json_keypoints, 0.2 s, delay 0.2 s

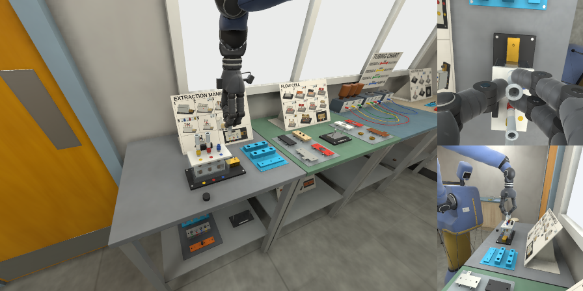R 653 -59 1136, 0 0 -100, -94 -35 0, 0, tips 0 -13 176, 15 10 177, -15 9 177. Base. Head -1 34. Camera 144 -6 1376, 82 -2 -57, -2 -100 0
{"arm": {"points": [652.5, -58.7, 1255.9, 662.2, -55.5, 1135.9, 643.5, -62.5, 1135.9], "thumb": [0.0, -12.8, 175.9], "index": [15.2, 10.3, 177.2], "middle": [-15.2, 9.1, 177.5]}, "base": [0.0, 0.0, 0.000], "head": [-0.023, 0.599]}

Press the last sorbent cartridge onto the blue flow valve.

{"arm": {"points": [633.3, -13.5, 1242.8, 642.7, -10.2, 1122.8, 624.0, -17.3, 1122.8], "thumb": [0.0, -6.5, 173.4], "index": [15.2, 5.3, 175.2], "middle": [-15.2, 4.0, 175.4]}, "base": [0.0, 0.1, 0.000], "head": [-0.022, 0.599]}
